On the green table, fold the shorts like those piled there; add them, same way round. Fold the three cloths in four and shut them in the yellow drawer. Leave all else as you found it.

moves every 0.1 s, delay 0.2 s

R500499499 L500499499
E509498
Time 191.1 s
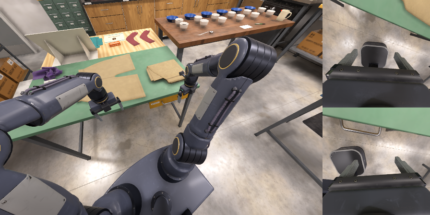C555 R542648372500600500582500558110e551541311 L431630327500600500581500558110e426541255 E465555

E532493
E564486
E596480
E622474
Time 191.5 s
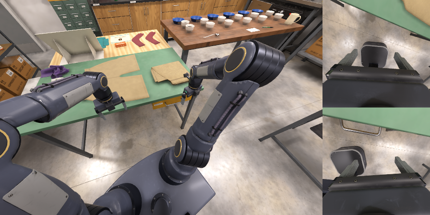C554 R552648368500600500586501551110e557541306 L438630332500600500586500552110e428541260 E469554

E638471
E639471
E627473
E602478
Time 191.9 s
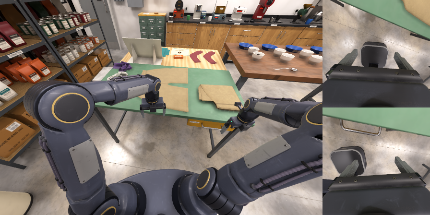C547 R614651322499600500600501502110e587543267 L497632348500600500600500502110e452543291 E499548

E568485
hold
hold
hold
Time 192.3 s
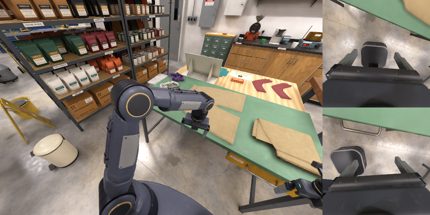C542 R642653264499600500591501459110e595545225 L547634337500600500592500460110e483545304 E524542

hold
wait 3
R499497500 L498498500
R499493500e500494500 L498494500e500494500
R499488500e501488500 L499488499e500488500
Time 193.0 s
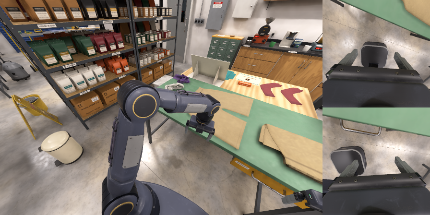C542 R643653262499600500591501458110e595545224 L549634336500600500591500458110e484546304 E525542

R499483499e501483501 L499483499e501483501
R498478499e499480500 L499478500e500480500
R498473500e497478499 L499473500e499478499
R499474500e498479499 L499474499e499479499
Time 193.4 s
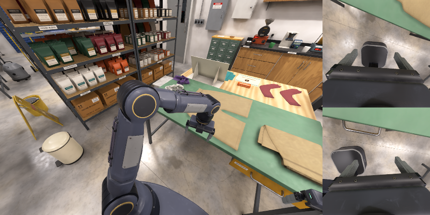C542 R643652262499600500591501458110e595545224 L549634336500600500591500458110e484545304 E525542

R500477500e500480500 L499478499e500480500
R499481499e501481500 L499482500e501481501
R499480499e501480500 L498481500e500481501
R499479500e500480500 L498480499e500480500
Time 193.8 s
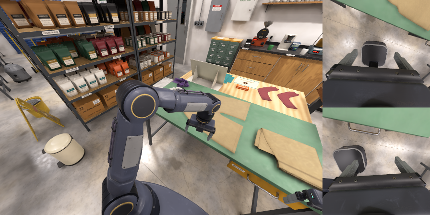C542 R643651262500600500591501458110e594545223 L549632336500600500591500458110e483545304 E525542

R499479500e501480501 L499480499e500480500
R499479500e500480501 L499479500e500480500
R499481500e501481500 L498481500e500481501
R499480499e501481500 L499480499e500481500
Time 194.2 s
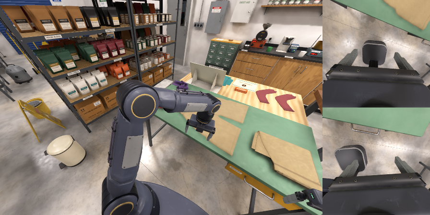C542 R643651262500600500591501458110e594545223 L549633336500600500591500458110e483545304 E525542

R498479499e500480500 L499479499e500480500
R498479500e500480500 L499480500e501480500
R499480500e501480501 L498480500e500480500
R499478499e500479500 L499478499e500479500
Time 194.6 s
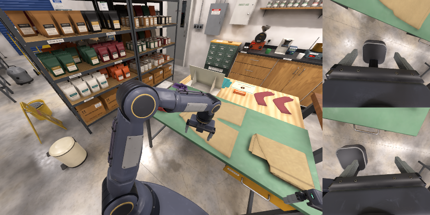C542 R643651262499600500591501458110e594544223 L549633336500600500591500458110e483544304 E525542

R499478499e500479500 L499479499e500479501
R499479499e501479501 L498480500e501479501
R499482500e503480502 L498482500e501480501
R498487500e503484502 L499487499e502483501
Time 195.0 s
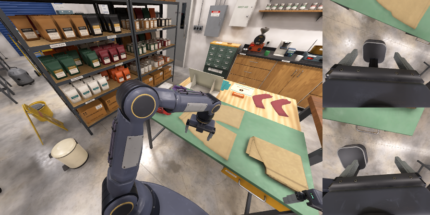C542 R643651262500600500591501458110e594545223 L549633336500600500591500458110e483545304 E525542

R498493499e502491501 L499493499e501491501
hold
R499498500
hold
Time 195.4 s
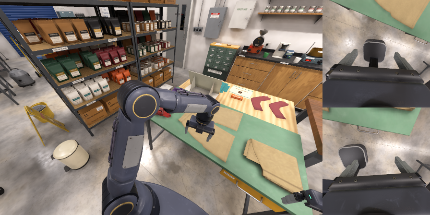C542 R643653262499600500591501458110e595545224 L549635336500600500591500458110e484546305 E525542

hold
hold
L478501507
L458503514
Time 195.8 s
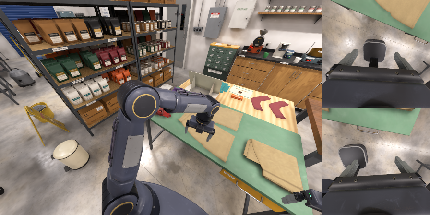C542 R643653262499600500591501458110e595545224 L549635336500600500591500458110e484546305 E525542

L450504516
L451505516
L452505516
L452505516
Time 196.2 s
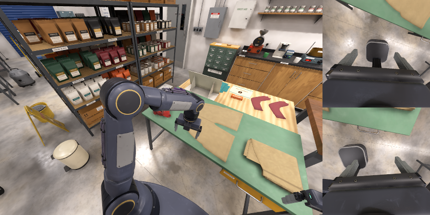C542 R643652262500600500591501458110e595545224 L530637342500600500591500458110e471543304 E525542

L451505516
L450505516
L451504515
L452505515
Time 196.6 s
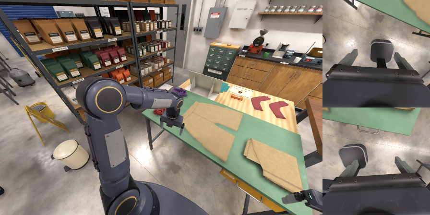C542 R643652262499600500591501458110e595545224 L509639350500600500591500458110e459542302 E525542

L453505514
L452506512
L451506507
L450507503
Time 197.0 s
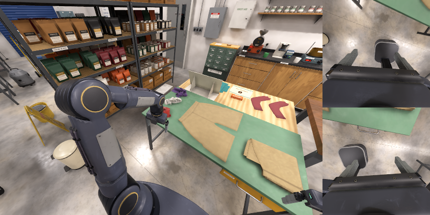C542 R643652262499600500591501458110e595545224 L490642355500600500591500458110e453542301 E525542

L449508501
L450508501
L449508501
L450508501
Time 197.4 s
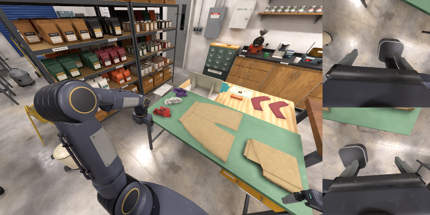C542 R643652262500600500591501458110e595545224 L466646357500600500591500458110e445542297 E525542

L449508501
L450507502
L450507502
L454507501
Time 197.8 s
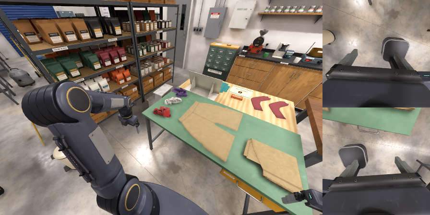C542 R643652262500600500591501458110e595545224 L444649358500600500591500458110e441542296 E525542

L471504500
L490501499
hold
hold
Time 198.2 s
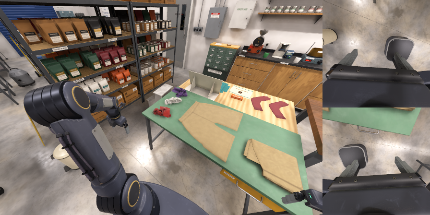C542 R643652262500600500591500458110e595545224 L431652358500600500591500458110e440544298 E525542

hold
hold
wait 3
B503500498
B514500490
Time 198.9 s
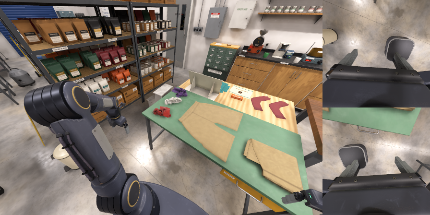C542 R643652262500600500591500458110e595545224 L431651358500600500591500458110e440544298 E525542

B528500480
B541500471
B551500465
L501500501 B556499461
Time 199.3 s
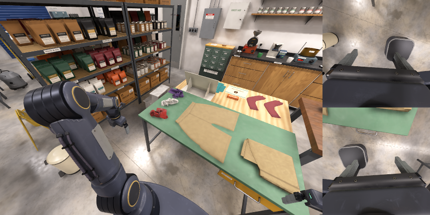C542 R643652262500600501591500458110e596545225 L431651359500600500591500458110e440544299 E525542

R500500499 B559499458
B556499460
B549500465
B539500472
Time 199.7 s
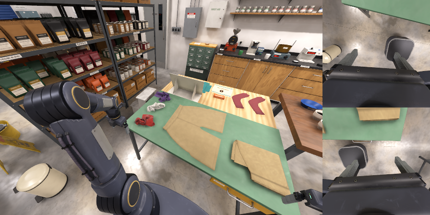C542 R643652262500600500591500458110e594545222 L431651358500600500591500458110e438543294 E525542

B527500480
B513500491
hold
hold
